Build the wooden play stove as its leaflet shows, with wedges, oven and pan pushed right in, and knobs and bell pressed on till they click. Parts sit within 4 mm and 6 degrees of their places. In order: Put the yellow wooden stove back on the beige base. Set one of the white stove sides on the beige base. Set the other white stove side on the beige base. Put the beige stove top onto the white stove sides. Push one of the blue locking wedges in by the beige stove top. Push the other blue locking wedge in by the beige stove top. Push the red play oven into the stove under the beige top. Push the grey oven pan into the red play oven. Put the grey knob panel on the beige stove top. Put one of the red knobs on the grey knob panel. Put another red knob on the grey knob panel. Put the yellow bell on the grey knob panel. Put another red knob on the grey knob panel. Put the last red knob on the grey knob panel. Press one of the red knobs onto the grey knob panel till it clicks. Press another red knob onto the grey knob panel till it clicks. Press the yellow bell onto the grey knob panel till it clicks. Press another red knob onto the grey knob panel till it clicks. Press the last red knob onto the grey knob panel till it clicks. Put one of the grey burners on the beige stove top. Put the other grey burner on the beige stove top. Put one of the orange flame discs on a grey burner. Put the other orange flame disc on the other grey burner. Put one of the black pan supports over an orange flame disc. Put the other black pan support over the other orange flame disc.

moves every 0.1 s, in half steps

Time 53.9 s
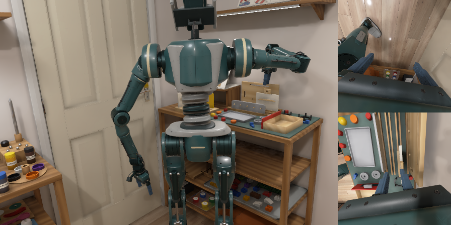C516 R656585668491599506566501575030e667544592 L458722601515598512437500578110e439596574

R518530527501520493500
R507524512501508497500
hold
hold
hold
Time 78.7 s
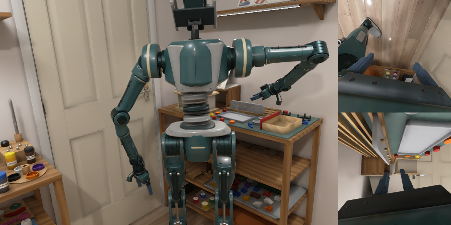C516 R631602649442550564441528424031e671528556 L458722601515598512437500578110e439596574

R558512458522466445500
R558512456521464446500e492482466
R558512456519460447500
R558512458518458449500
R558514458516456450500
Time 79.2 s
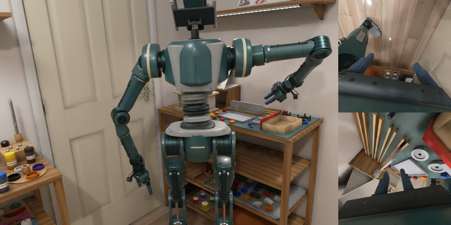C516 R647605637449566555493561421031e669522548 L458722601515598512437500578110e439596574

R556514459516456450500
R555514460514454451500
R553514460512450451500
R554514462510448452500
R552514463509448455500
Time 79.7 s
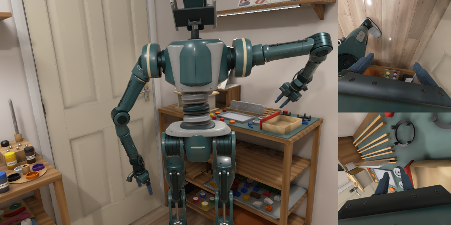C516 R662608626460581543554559440031e668519545 L458722601515598512437500578110e439596574

R548514465508446458500
R549514466504444459500
R546514470503442460500
R542514471501440461500
R542514471499440461500e501502502
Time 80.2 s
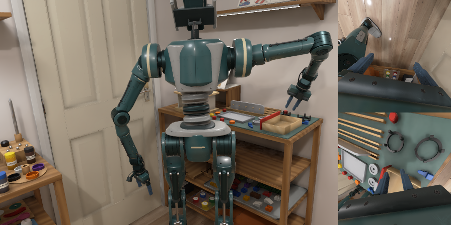C516 R674612617474592528593532484031e667518545 L458722601515598512437500578110e439596574

R540512472496440465500e501504502
R539512473492438466500e502504506
R539514473491438469500
R539516475490438472500
R539518475487438473500
